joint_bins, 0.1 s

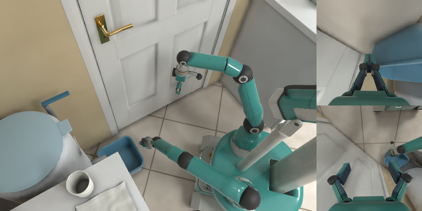R joints -3 22 69 -20 90 3, 502 -290 621, 0 0 -100, 0 100 0, 96. L joints -17 94 51 -64 17 69, 683 -78 140, 51 -17 -84, 6 98 -16, 0. Torso joints 18. Camera 449 486 1769, 10 -47 -87, -97 -24 2

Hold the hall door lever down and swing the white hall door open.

128 128 128 128 128 128 255 132 133 116 149 129 104 0 128
